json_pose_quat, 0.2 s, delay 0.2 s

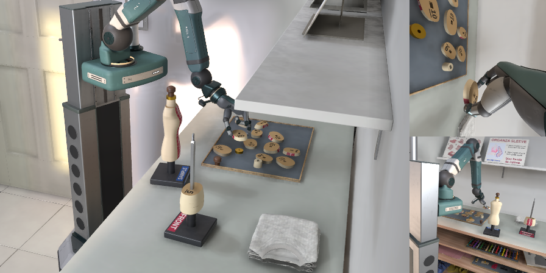R 593 94 151, 55 -39 -74, 60 80 2, 29, tips 15 16 124, 15 75 125, 6 44 66. Base. Camera 1542 -1178 861, -60 68 -42, 74 67 3
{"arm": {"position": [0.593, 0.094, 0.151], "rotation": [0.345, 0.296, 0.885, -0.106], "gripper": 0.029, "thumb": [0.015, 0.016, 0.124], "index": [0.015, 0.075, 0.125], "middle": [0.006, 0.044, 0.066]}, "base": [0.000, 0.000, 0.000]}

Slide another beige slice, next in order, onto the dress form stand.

{"arm": {"position": [0.625, 0.013, 0.201], "rotation": [0.335, 0.360, 0.861, -0.134], "gripper": 0.014, "thumb": [0.014, 0.022, 0.123], "index": [0.015, 0.070, 0.125], "middle": [0.006, 0.045, 0.066]}}
